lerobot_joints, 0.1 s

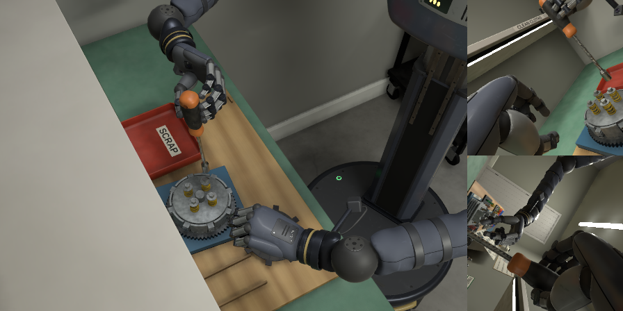R joints 3 50 -1 101 -45 54 17, 535 -264 306, 89 44 -6, -44 90 8, 28, tips 14 26 124, 21 68 125, 4 69 125, -13 69 122, -28 67 109. L joints 50 14 -58 62 117 -39 -75, 612 -91 181, 15 -60 -79, -19 76 -62, 13, tips 15 -27 124, 15 -66 125, 7 -43 74, -10 -40 66, -21 -39 60. Torso joints 857. Base. Camera 999 203 1117, -44 -36 -82, -63 78 0
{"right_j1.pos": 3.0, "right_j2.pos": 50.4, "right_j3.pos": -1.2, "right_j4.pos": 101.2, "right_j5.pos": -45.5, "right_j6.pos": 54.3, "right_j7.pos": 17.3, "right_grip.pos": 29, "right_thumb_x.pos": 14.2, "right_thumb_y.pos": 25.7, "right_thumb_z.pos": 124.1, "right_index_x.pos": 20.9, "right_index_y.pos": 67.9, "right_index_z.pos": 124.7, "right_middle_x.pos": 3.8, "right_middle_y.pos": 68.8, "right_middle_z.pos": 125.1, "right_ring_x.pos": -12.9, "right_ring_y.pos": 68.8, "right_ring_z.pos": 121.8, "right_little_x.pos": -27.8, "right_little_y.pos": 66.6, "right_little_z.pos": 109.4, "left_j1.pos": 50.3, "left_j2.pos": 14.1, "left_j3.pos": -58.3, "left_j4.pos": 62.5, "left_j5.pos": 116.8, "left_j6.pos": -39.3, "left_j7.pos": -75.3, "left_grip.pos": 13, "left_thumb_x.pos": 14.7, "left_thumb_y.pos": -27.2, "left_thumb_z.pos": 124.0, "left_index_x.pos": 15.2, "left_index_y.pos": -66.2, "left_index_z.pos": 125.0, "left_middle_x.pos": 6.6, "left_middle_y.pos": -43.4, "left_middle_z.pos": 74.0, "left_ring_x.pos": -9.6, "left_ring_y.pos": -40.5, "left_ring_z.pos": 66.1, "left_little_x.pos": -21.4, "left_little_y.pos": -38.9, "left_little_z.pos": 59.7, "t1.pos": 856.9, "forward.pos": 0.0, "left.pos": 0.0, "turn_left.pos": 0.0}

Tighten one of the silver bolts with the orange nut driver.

{"right_j1.pos": 10.0, "right_j2.pos": 49.5, "right_j3.pos": -5.7, "right_j4.pos": 96.1, "right_j5.pos": -45.7, "right_j6.pos": 63.8, "right_j7.pos": 12.8, "right_grip.pos": 14, "right_thumb_x.pos": 15.3, "right_thumb_y.pos": 45.7, "right_thumb_z.pos": 118.1, "right_index_x.pos": 20.6, "right_index_y.pos": 57.8, "right_index_z.pos": 121.9, "right_middle_x.pos": 3.8, "right_middle_y.pos": 65.8, "right_middle_z.pos": 124.1, "right_ring_x.pos": -12.6, "right_ring_y.pos": 64.9, "right_ring_z.pos": 121.0, "right_little_x.pos": -27.7, "right_little_y.pos": 66.4, "right_little_z.pos": 109.4, "left_j1.pos": 50.3, "left_j2.pos": 14.2, "left_j3.pos": -58.3, "left_j4.pos": 62.6, "left_j5.pos": 116.8, "left_j6.pos": -39.3, "left_j7.pos": -75.2, "left_grip.pos": 13, "left_thumb_x.pos": 14.9, "left_thumb_y.pos": -27.2, "left_thumb_z.pos": 124.0, "left_index_x.pos": 15.1, "left_index_y.pos": -66.4, "left_index_z.pos": 125.0, "left_middle_x.pos": 6.5, "left_middle_y.pos": -43.3, "left_middle_z.pos": 73.6, "left_ring_x.pos": -9.6, "left_ring_y.pos": -40.3, "left_ring_z.pos": 65.8, "left_little_x.pos": -21.2, "left_little_y.pos": -39.0, "left_little_z.pos": 59.8, "t1.pos": 856.9, "forward.pos": 0.0, "left.pos": 0.0, "turn_left.pos": 0.0}
